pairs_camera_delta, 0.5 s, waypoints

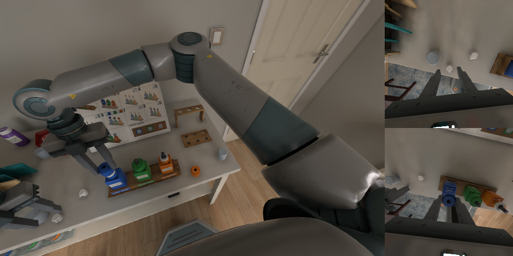R -301 136 440, 4 76 64, 92 -29 28, 42. L -493 298 431, -1 67 74, 75 -49 45, 52. Base. Camera 1383, 1 -67 -74

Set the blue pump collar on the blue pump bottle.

R: position x=+0 y=+18 z=+20 rotation rx=+0.0 ry=-0.1 rz=+0.1 grip=-4 | L: position x=+0 y=+0 z=+0 | base forward=+0 left=+0 turn_left=+0.0
